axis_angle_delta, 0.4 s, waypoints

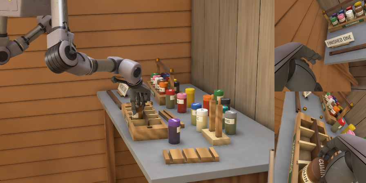R 311 -340 95, 0 0 -100, 90 43 0, 60, tips 15 9 124, 24 84 125, 5 84 125, -11 41 61, -27 39 55. L 385 300 266, 0 0 -100, -100 0 0, 96, tips 15 12 123, 26 -105 124, 5 -106 125, -16 -106 122, -40 -102 103. Base. Camera -840 -1558 588, 67 70 -24, 72 -69 -3

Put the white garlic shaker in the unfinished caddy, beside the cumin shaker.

right position: 0.0 0.0 1.4; gripper: 6.2; thumb: 0.0 -0.1 0.0; index: 0.0 0.1 0.0; middle: 0.0 0.1 0.0; ring: 0.0 -0.1 0.5; little: 0.0 -0.2 0.5
left thumb: 0.0 0.0 0.0
